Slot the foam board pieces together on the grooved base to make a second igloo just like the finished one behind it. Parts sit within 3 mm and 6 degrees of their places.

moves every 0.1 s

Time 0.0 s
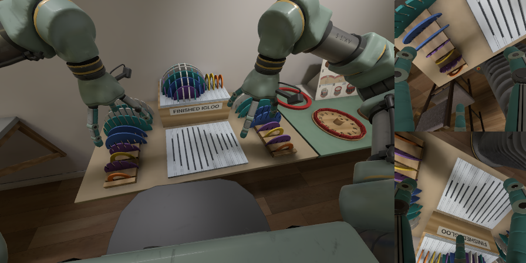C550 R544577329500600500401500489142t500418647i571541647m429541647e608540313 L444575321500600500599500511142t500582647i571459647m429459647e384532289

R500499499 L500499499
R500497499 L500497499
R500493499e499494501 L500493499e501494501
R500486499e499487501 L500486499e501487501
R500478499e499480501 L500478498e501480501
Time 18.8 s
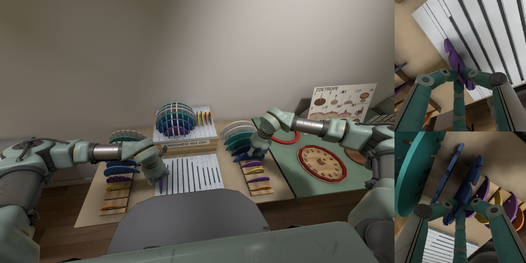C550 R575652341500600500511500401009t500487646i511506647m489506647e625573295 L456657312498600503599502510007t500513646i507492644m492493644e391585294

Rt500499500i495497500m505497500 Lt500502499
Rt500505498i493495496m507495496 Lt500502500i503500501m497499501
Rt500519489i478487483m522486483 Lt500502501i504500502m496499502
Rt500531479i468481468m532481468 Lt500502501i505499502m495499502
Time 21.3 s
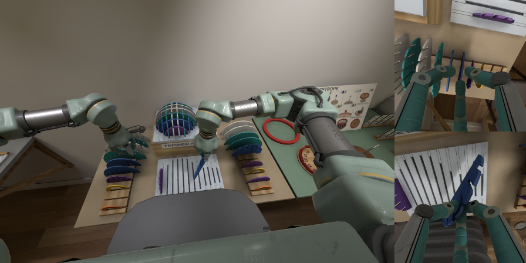C550 R508631324499600498588500453000t500490645i505505644m495505644e581565327 L427627329501600501569500428019t500517646i515491646m485492646e375555283

R426499480499468501500 L459499522499531501500
R426499480499468501500 L459500522499531501500
R427501479499468501500 L460503522500531501500
R428506480500469501500 L462506522500530501500
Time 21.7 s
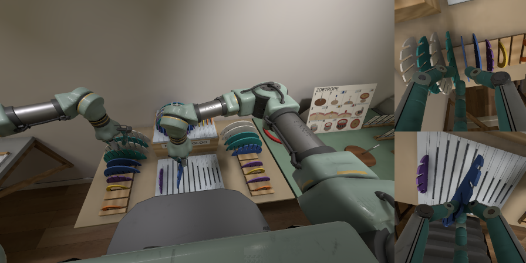C550 R483632317500600496599500489000t500490645i505505644m495505644e555563331 L413628337500600500539500408019t500517646i515491646m485492646e373552280

R436519482500474501500 L465515520500528501500
R447531485500481501500 L469523517500525501500
R466536489500488501500 L478528512500518501500
R483534494 L488526507501511501500
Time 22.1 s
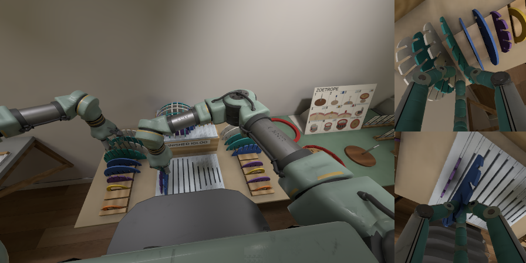C550 R466642313500600496599500510000t500490645i505505644m495505644e535568328 L403636343500600500514500401019t500517646i515491646m485492646e375555282

R495523497 L496518503
hold
L501501499500501500500
hold
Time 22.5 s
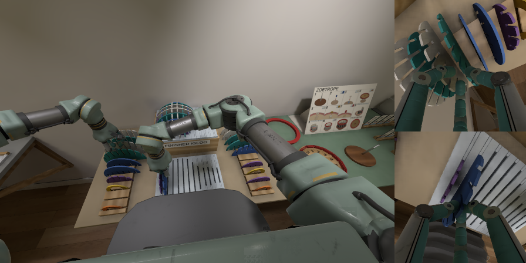C550 R465646313500600496599501511000t500490645i505505644m495505644e533572327 L402639343500600500511500401019t500517646i515491646m485492646e375557282

hold
hold
hold
hold
R503499499 L502498499
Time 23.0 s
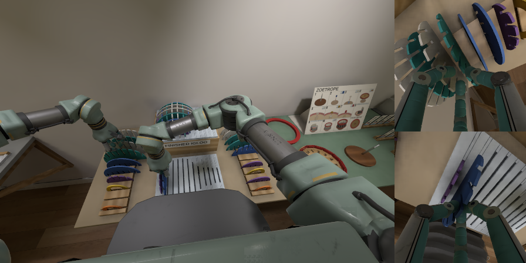C550 R465646313500600496599501511000t500490645i505505644m495505644e533572327 L402640343500600500511500401019t500517646i515491646m485492646e375557282

R504499499
L502498499
hold
hold
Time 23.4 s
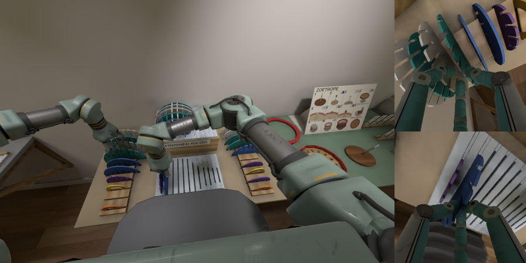C550 R466646313500600496599501511000t500490645i505505644m495505644e533572327 L402639343500600500511500401019t500517646i515491646m485492646e375557282

hold
R500501499499500498500 L501503498
R500505498499500496500 L501508497
R500508498 L501516497501499500500
R500509499 L501520498
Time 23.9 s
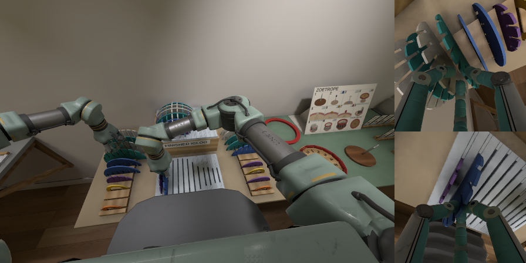C550 R465648313503600495599498511000t500490645i505505644m495505644e531572326 L402642343500600500511500401019t500517646i515491646m485492646e375559282

R500507502 L501518498
R501504504 L501512499
R501504501502500500500
R502504497504500500500
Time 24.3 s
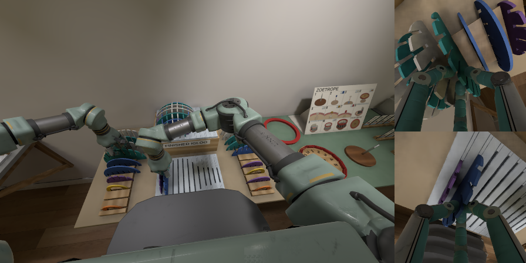C550 R465650314503600495599497511000t500490645i505505644m495505644e531573326 L402648343500600500512500401019t500517646i515491646m485492646e375562283

R501504496504500500500
hold
R501500499
hold
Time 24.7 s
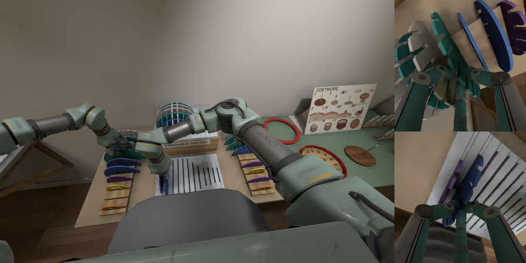C550 R465652313503600499599497511000t500490645i505505644m495505644e530574326 L402648343500600501512501401019t500517646i515491646m485492646e375562283

hold
Rt500516491i481488485m519488485 Lt500495500i496502500m504502500
Rt500500501i499500500m501500500
Rt500499500i501501500m499501500 Lt500495500i496502500m504502500
Rt500498500i502501500m498501500 Lt500495500i496502500m504502500
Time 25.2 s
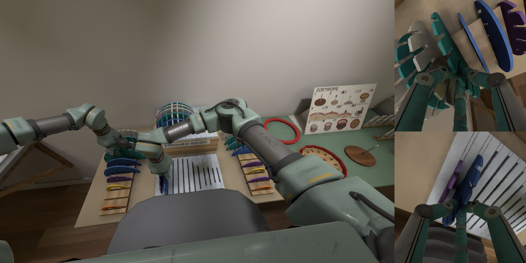C550 R465652313503600499599497511005t500488646i506506645m493506645e530574326 L402648343500600501512501401010t500512647i512493647m488493647e375562283

Rt500497499i503501499m498501499 Lt500499500i496503500m504503500
Lt500494497i493505496m507504496
Rt500498499 Lt500482488i478514483m522514483
Rt500499500i503501501m496501501 Lt500470478i468520468m533520468
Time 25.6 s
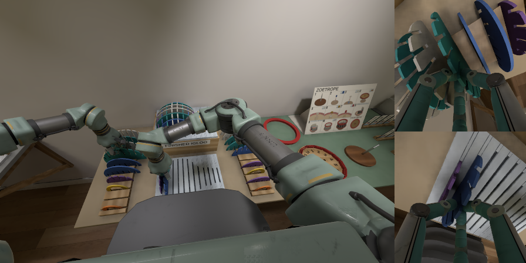C550 R465652313504600499599497511009t500485645i509507644m491507645e530574325 L402648343500600500512500401001t500510646i506495644m494495644e375562283

Rt500499501i505501502m495501502 Lt500467475i468521466m532521466
Ri505501502m495501502 Li469521468m530521468
Rt500499501i504501501m496501501 Lt500470477i468521466m531521466
Rt500499501
hold
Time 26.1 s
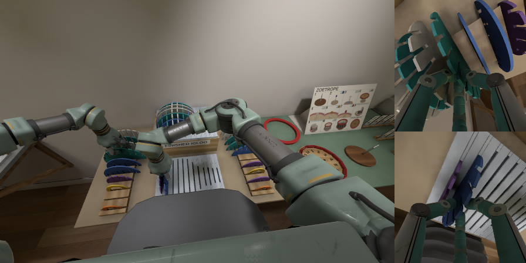C550 R465652313503600499599497511018t500483647i514508646m485508646e530574325 L402648343500600500512500401000t500509645i505495644m495495644e375562283

Rt500499500
R501497499 L502497499
R501490499 L502490499
R502481499 L501480499
R506470499 L501463499
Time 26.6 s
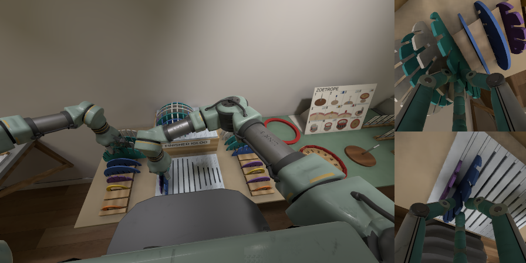C550 R465648313503600499599497511018t500483646i514508646m485508646e530572326 L402644343500600501512501401000t500509645i505495644m495495644e375560282

R513464499500498500500e514479507 L502448498500498500500
R530469498500494501500 L507436494500492500500
R548478498500488501500 L513430489499485500500
R562488499500482500500 L521432482499478501500
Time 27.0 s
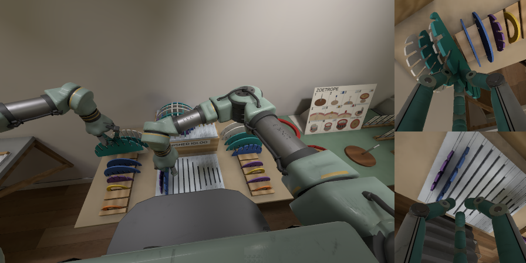C550 R476639313502600499598498519018t500483646i514508646m485508646e539565329 L405624341500600501522501402000t500509645i505495644m495495644e373551280

R569494499500476500500 L528437476499473501500
R571497499500473500500 L535447469499470501500
R571499499500471500500 L541455465499469500500
R571499499500471500500 L547464461499468500500
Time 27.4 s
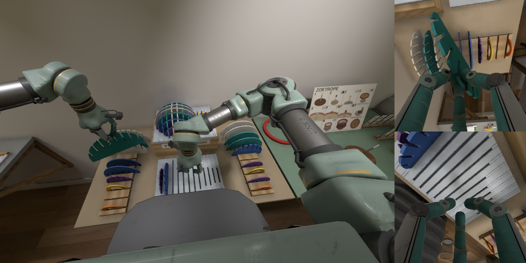C550 R499638313502600501587498548018t500483646i514508646m485508646e559560331 L416607331499600500553500415000t500509645i505495644m495495644e372542277

R571499499499471500500 L551472461499468500500m531521467
R571499498499471500500 L556479462499468501500
R571499498499471500500 L560485464499468501500
R571499497500471500500 L563491469499468500500
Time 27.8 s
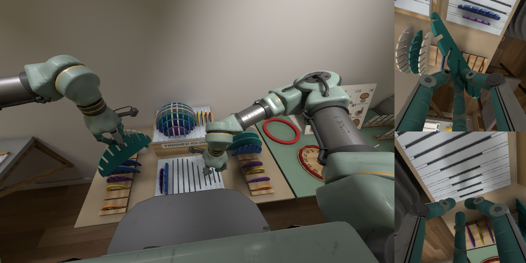C550 R522638313501600501566498575018t500483646i514508646m485508646e582554327 L434600319498600499580501440000t500509645i505495644m495495644e375539281

R571498497500471500500 L565498474499468500500
R571499496499471500500 L566506481499468499500
R571499495499471500500e569488458 L566515487499468499500
R570499493499471500500e570498450 L560528493499468499500
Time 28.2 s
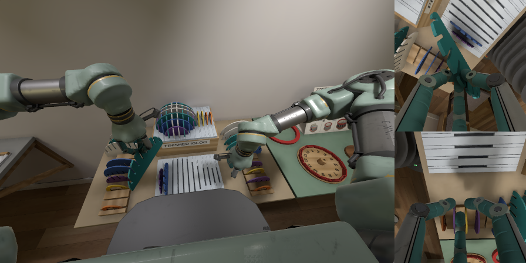C550 R545638312501600501538499593018t500483646i514508646m485508646e605549316 L455603313499600498596500473000t500509645i505495644m495495644e386542294

R569500492500471500500e571509441 L553540497499468499500
R568504489500471500500e569517433 L540554499499471499500
R566511484499471500500e560524430 L528564500500475499500
R559521478499474499500 L516570499500483500500
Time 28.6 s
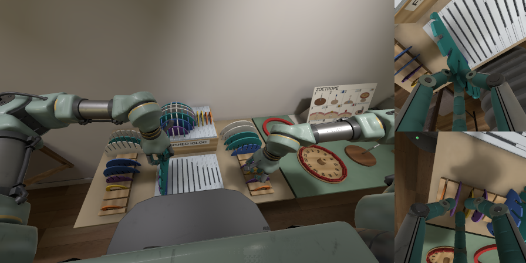C550 R568640308499600500506500600018t500483646i514508646m485508646e628553294 L468621313500600496600500505000t500509645i505495644m495495644e398556305

R550530476500479499500e535526443 L507571499500490500500e509535504
R534534478500486499500 L501561499e505545497
R521531484500492499500 L499547499
R509521490 L499529498
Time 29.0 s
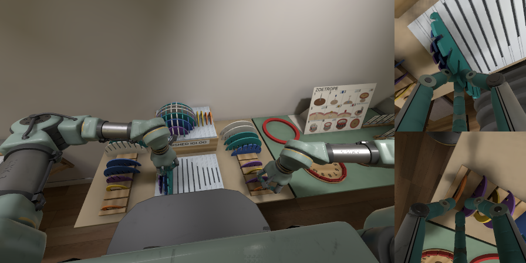C549 R579652302500600500490500599018t500483646i514508646m485508646e637561279 L470641313500600496599500511000t500509645i505495644m495495644e400571306

R503510495
hold
hold
hold
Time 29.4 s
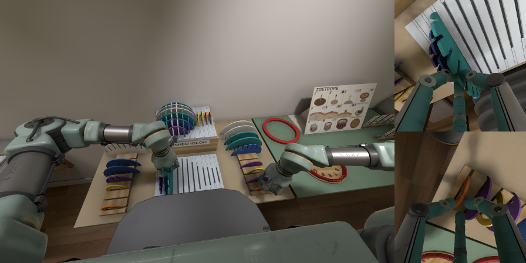C550 R580653301500600500489500599018t500483646i514508646m485508646e638562278 L470643313500600496599500511000t500509645i505495644m495495644e401574305

hold
hold
R497498500 L498499499
R496498500 L497499499
hold
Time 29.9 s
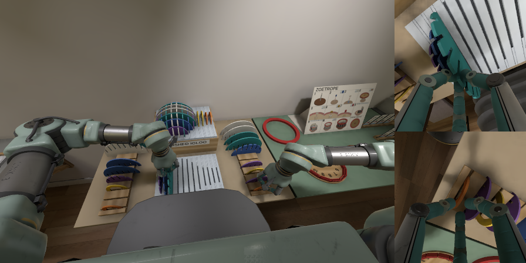C549 R579653301500600500489500599018t500483646i514508646m485508646e637562278 L469643313500600496599500511000t500509645i505495644m495495644e400574305

hold
hold
R499504498 L500502499
R500510499501499501500 L501506499500499501500
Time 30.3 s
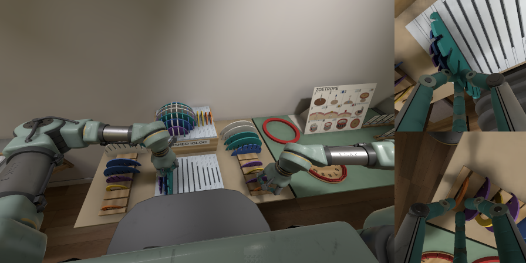C549 R579654301500600500489500599018t500483646i514508646m485508646e637562279 L469643313500600496599500511000t500509645i505495644m495495644e400574305

R500515499 L501509499
R500516499 L500510499
R499513499500500500500 L499507501
R499509499 L498505503501500500500
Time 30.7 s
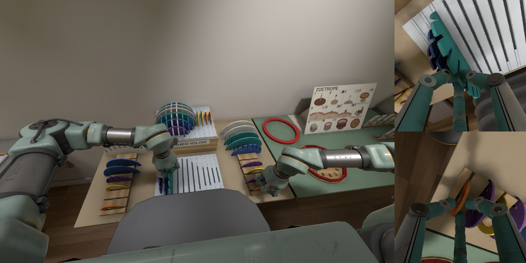C550 R579659301499600500489500599018t500483646i514508646m485508646e636564280 L470646313499600496599501512000t500509645i505495644m495495644e401576305

L498504501502500500500
L499505498504500500500
hold
R499499499 L500502498i469521467
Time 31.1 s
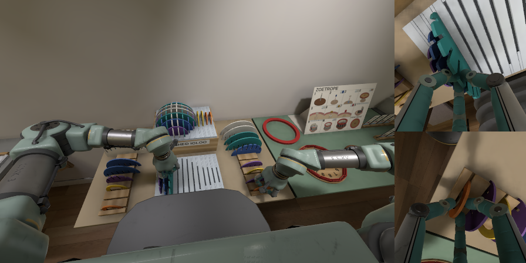C549 R579660301500600500489500599018t500483646i514508646m485508646e636565281 L469648314499600499599501512000t500509645i505495644m495495644e401577305

hold
hold
hold
Rt500505500i497498500m504498500 Lt500484490i482512486m518512486
Lt500501500i499500500m501500500
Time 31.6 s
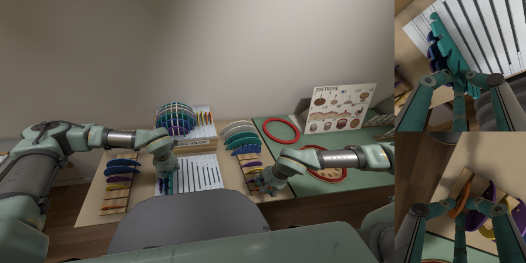C549 R579660302500600500489500599017t500484646i514508646m486508646e636565281 L470648314499600500599501512000t500509645i505495644m495495644e401577305

Rt500505500i497498500m504498500 Lt500501500i501499500m499499500
Rt500505500i496498500m504498500 Lt500502500i502499500m498499500
Rt500500501m504497500 Lt500502499i502499499m498499499
Rt500499500i496498500m500499500
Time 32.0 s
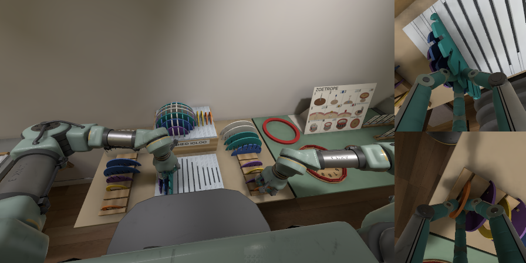C549 R579660302500600500489500599008t500488647i511507647m490507647e636565281 L470648314499600500599501512006t500513645i507493644m492493644e401577304

Ri496497500 Lt500502500
Ri496497500 Lt500501500i501500500
Rt500502499i500499499m501499499 Li503499501m497499501
Rt500515492i485491489m517490489 Lt500502501i505499502m495499502
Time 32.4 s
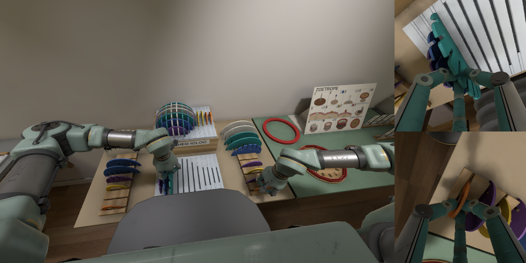C549 R579660301499600500489500599007t500486647i507505647m490506647e636565281 L470648314499600500599501512009t500514645i509492644m491492644e401577304

Rt500527483i471483474m531482475 Lt500503501i505499502m495499502
Rt500534475i465478462m536479463 Li504499502m496499502
Rt500532476i466479463 Lt500502501
Li502500501m498500501
hold
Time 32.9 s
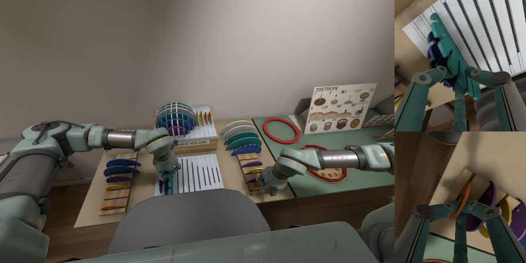C549 R579660301500600500489500599000t500490645i504504644m495504644e636565281 L470648314499600500599501512018t500518647i514491646m486491646e401577304

hold
R499489499 L499490499
R499478500 L498479499
R499462503500501500500 L496464500500498500500
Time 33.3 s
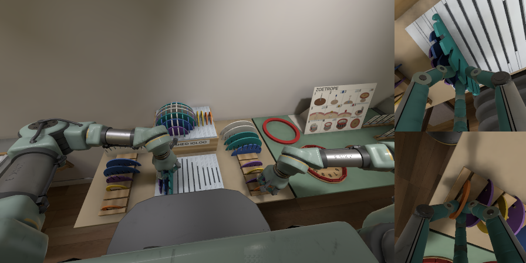C550 R579657302499600500489500599000t500490645i504504644m495504644e637564280 L469645314499600500599501512018t500518647i515492646m485491646e401576305

R497449506500503499500 L492454502500495500500
R492440514500511499500 L482451507500488500500
R486437521499520498500 L470455514500480500500
R477440524498528498500 L459466520500472500500
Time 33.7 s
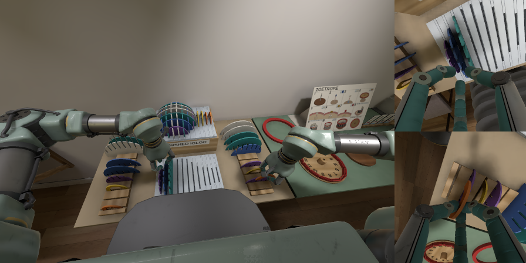C549 R577638307501600500503500600000t500490645i504504644m495504644e637558279 L463630317499600500596501527018t500518647i515492646m485491646e396566304

R468445524498532498500 L452476524500468500500
R458454521498535498500 L448486527500467500500
R450463518498535499500 L447492527500466500500
R444475516498536499500 L446496527500466500500
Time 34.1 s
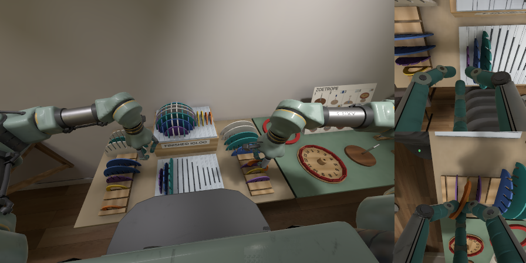C550 R563623314502600497542502591000t500490645i504504644m495504644e630552292 L447625326500600499579501561018t500518647i515492646m485491646e386562295

R440485514497535499500 L446498527500466500500
R437496513497536499500 L446499527501466500500
R437505512498536500500 L446499527501466500500
R440517510498536501500 L446499527501466500500
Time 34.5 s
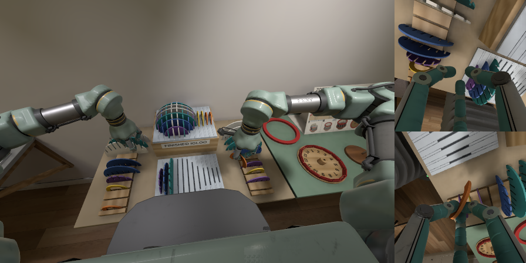C550 R543622319501600493575504566000t500490645i504504644m495504644e613553310 L429625336501600499549500587018t500518647i515492646m485491646e379563288

R445528508498536501500 L447499527501467500500
R454540505498536501500 L447501527500467500500
R463549502498535501500 L449504527500467501500
R475558498498532502500 L451513525500468501500
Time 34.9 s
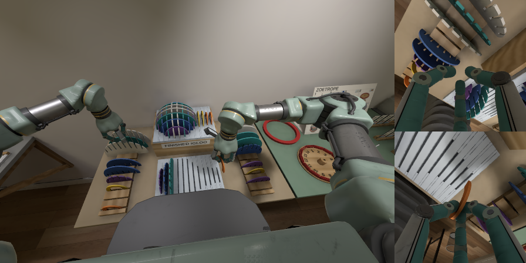C550 R528636321497600491595506531000t500490645i504504644m495504644e600565319 L411626345501600499512500599018t500518647i515492646m485491646e376563284

R484563495499527502500 L457522522501472501500
R492556495500518501500 L468529516501480501500
R497544495 L481530510501488501500
R500526497 L492521504
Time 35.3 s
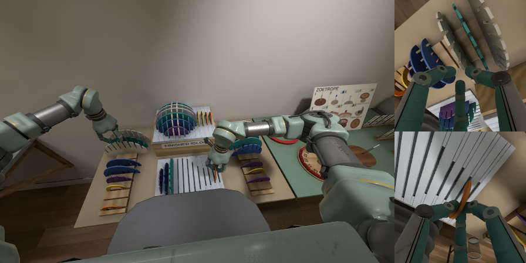C550 R524654320494599490599507511000t500490645i504504644m495504644e596580318 L401636351501600500490500599018t500518647i515492646m485492646e377568284

R501513498500501501500
L500502499
hold
hold
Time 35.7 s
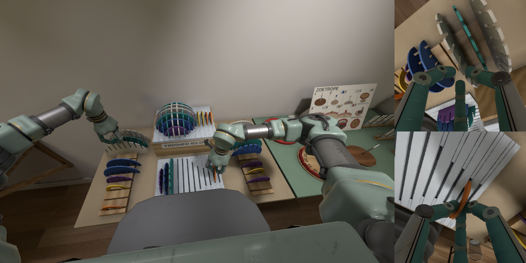C550 R524656320494599490599507511000t500490645i504504644m495504644e596582317 L400637351500600500489500599018t500518647i515492646m485492646e377570285

L501499499
hold
R502498499 L502499499
L503499499
R502499499
L502498499
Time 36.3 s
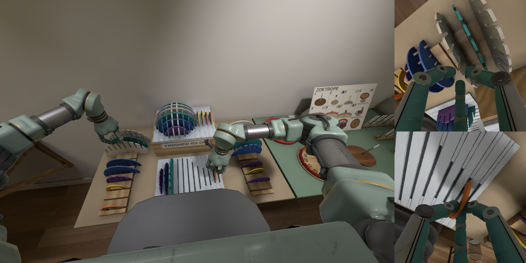C550 R525656320494599490599507511000t500490645i504504644m495504644e597582317 L401638351500600500489500599018t500518647i515492646m485492646e377570285

R501499499
L501498499
hold
R501499499501500499500 L501499499
R500502498502500499500 L501502499500499500500
R500505497504499498500 L501507498
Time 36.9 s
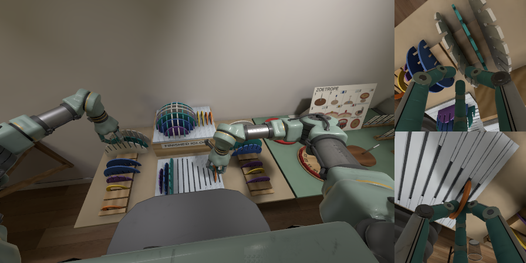C550 R525656320494599491599507511000t500490645i504504644m495504644e596582317 L401638351500600500489500599018t500518647i515492646m485492646e377570285

R500509497 L501514498
R500510498 L501519499
R500508501 L501518499
R500505503 L501512499
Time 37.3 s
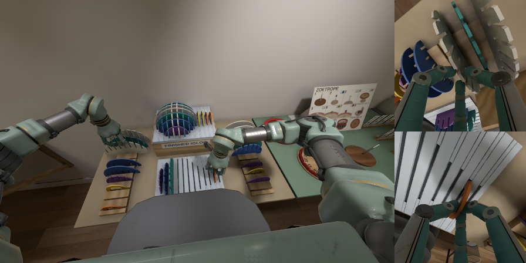C550 R524659320496600494599505512000t500490645i504504644m495504644e595584317 L401644351500600500488500599018t500518647i515492646m485492646e378573285

R501504500505500500500 L501505499
R501504496509500501500
R501503494509500501500
R501501496
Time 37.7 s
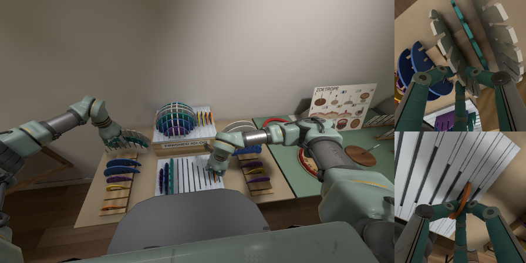C550 R524661320495600501599505512000t500490645i504504644m495504644e596585316 L401645351500600500488500599018t500518647i515492646m485492646e379574285

hold
hold
hold
Rt500524484i473483475m527483476 Lt500496500i497502500m503502500
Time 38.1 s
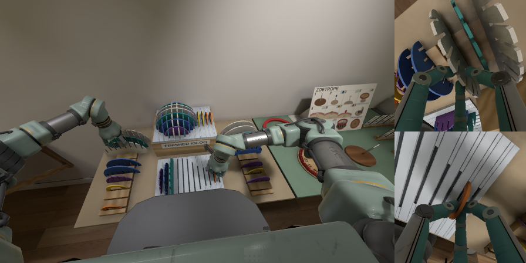C550 R525661319495600503599505512000t500490645i504504644m495504644e596585316 L401645351500600500488500599018t500518647i515492646m485492646e379574285

Rt500509495i489493493m510494493 Lt500495500i496502500m504502500
Rt500499500i501500500m499500500 Lt500495500i496502500m504502500
Rt500498500i502501500m499501500 Lt500495500i496502500m504502500
Rt500498500i502501500m498501500 Lt500495500i496503500m504503500
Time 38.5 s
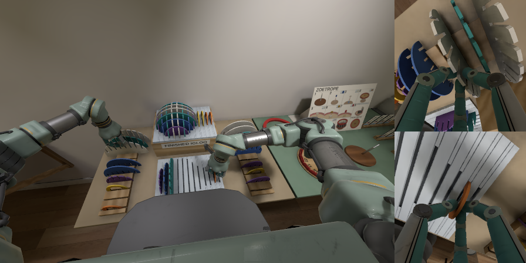C550 R525661319495600503599505512005t500487646i507506645m493506645e596585316 L401645351500600500488500599009t500512647i511493647m489493647e379574285

Rt500497499i503502499m497501499 Lt500499500i499501500m501501500
Lt500487492i484510489m516510489
Lt500475482i471518474m530518474
Rt500500501i504502501m497502501 Lt500467474i465522462m535522462
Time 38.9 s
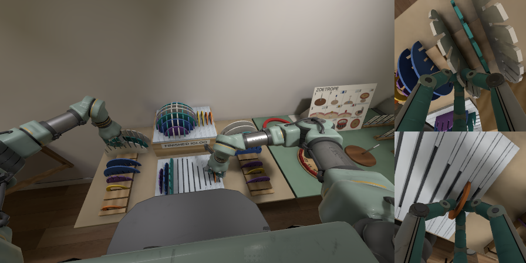C550 R525661319495600503599505512010t500484645i509507644m490506644e596585316 L401645351500600500488500599000t500510646i505495644m495495644e379574285

Rt500499501i505501502m496502502 Li468521466m532521466
Ri505501502m496502502 Lt500469476i467521465m532521465
Rm497501502 Lt500470477
Ri502501501m498501501
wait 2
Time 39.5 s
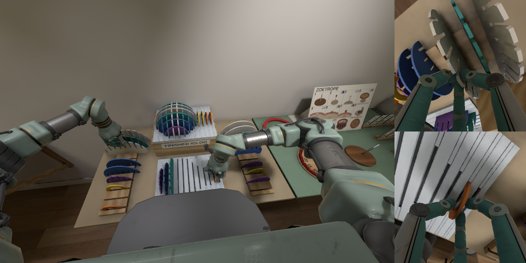C550 R525661319495600503599505512018t500483646i514509647m485509646e596585316 L401645351500600500488500599000t500509645i505494644m495494644e379574285

R501492499t500499500 L501490499
R501484499 L501479499
R502473499500499500500 L501462498500501500500
R504465499500496500500 L502448497500502500500
